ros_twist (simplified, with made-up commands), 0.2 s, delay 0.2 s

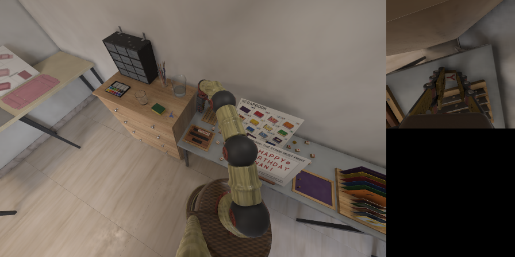R 791 210 31, 0 0 -100, 83 -55 0, 25. Base. Camera 49 203 956, 50 6 -86, 12 -99 0

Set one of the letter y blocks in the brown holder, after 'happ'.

twist: {linear: {x: -0.004, y: 0.002, z: 0.053}, angular: {x: 0.00, y: 0.00, z: 0.00}}
gripper: {position: 0.020}
cmd_vel: {linear: {x: 0.000, y: 0.000}, angular: {z: 0.00}}
